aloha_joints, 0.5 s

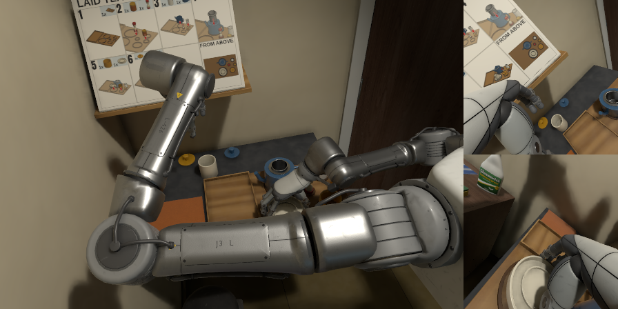R joints 52 8 -73 105 42 -63 17, 429 243 927, 0 4 -100, 12 99 4, 104, tips 8 -17 129, 25 111 135, 7 114 135, -11 110 132. L joints 27 87 -1 119 88 -77 20, 560 443 1245, 0 0 -100, -94 33 0, 76, tips 11 -4 134, 25 -97 136, 6 -97 135, -11 -43 71. Torso joints 814. Base. Camera -147 487 1744, 73 -13 -67, -27 -96 -11
[0.474, 1.517, -0.025, 2.080, 1.544, -1.339, 0.349, 0.74, 0.011, -0.004, 0.134, 0.025, -0.097, 0.136, 0.006, -0.097, 0.135, -0.011, -0.043, 0.071, 0.916, 0.131, -1.274, 1.825, 0.726, -1.105, 0.300, 1.00, 0.008, -0.017, 0.129, 0.025, 0.111, 0.135, 0.007, 0.114, 0.135, -0.011, 0.110, 0.132, 0.814, 0.000, 0.000, 0.000]

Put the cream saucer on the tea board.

[0.473, 1.517, -0.025, 2.080, 1.544, -1.338, 0.349, 0.74, 0.011, -0.004, 0.134, 0.026, -0.097, 0.136, 0.006, -0.097, 0.135, -0.011, -0.044, 0.071, 0.892, 0.128, -1.294, 1.800, 0.706, -1.078, 0.287, 0.95, 0.004, -0.008, 0.131, 0.024, 0.103, 0.138, 0.006, 0.109, 0.136, -0.010, 0.107, 0.133, 0.814, 0.000, 0.000, 0.000]
